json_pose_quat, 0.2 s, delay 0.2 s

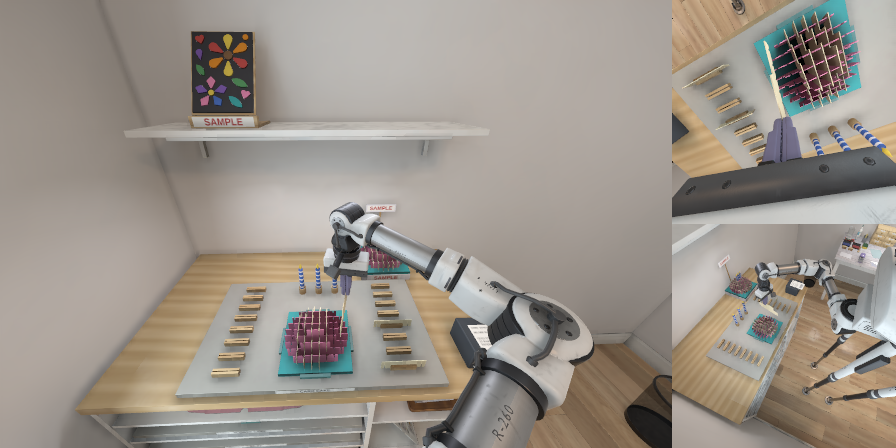R 714 -48 191, 1 -1 -100, 21 98 0, 0. Base. Camera 261 -3 655, 87 -3 -49, -4 -100 0
{"arm": {"position": [0.714, -0.048, 0.191], "rotation": [0.004, 0.104, 0.995, -0.003], "gripper": 0.000}, "base": [0.000, 0.000, 0.000]}

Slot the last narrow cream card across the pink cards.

{"arm": {"position": [0.705, -0.011, 0.161], "rotation": [0.001, 0.001, 1.000, 0.001]}}
